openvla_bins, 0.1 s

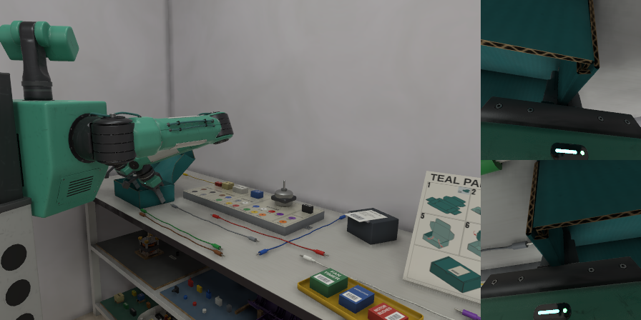R -336 167 1479, 33 81 48, -68 -15 72, 9. L -494 122 1654, 37 78 51, -68 -15 72, 10. Base. Camera 1254, 1 -98 -19

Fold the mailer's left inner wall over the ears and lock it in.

128 128 128 128 128 128 16 128 132 129 128 128 128 16 128 128 128
